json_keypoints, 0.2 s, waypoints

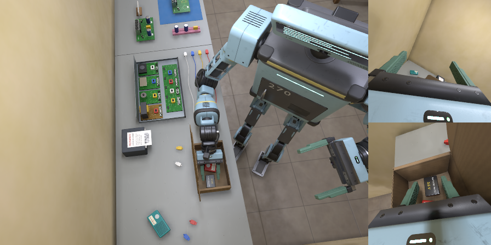R 487 -122 54, 63 47 -61, 60 -80 0, 56. L 447 122 554, 77 -64 -7, -60 -75 27, 110. Base. Camera 737 -47 1222, -32 -25 -91, -54 84 -4
{"right": {"points": [410.6, -178.6, 127.8, 463.8, -91.3, 54.2, 509.4, -152.7, 54.1]}, "left": {"points": [355.0, 199.0, 562.4, 407.7, 73.4, 571.8, 486.1, 171.0, 536.5]}, "base": [0.0, 0.0, 0.000]}

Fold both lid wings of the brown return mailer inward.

{"right": {"points": [404.0, -182.5, 166.0, 457.2, -94.5, 93.2, 503.1, -155.6, 93.0]}, "left": {"points": [354.9, 198.9, 562.4, 407.6, 73.4, 571.8, 486.0, 170.9, 536.5]}, "base": [0.2, 0.0, 0.000]}
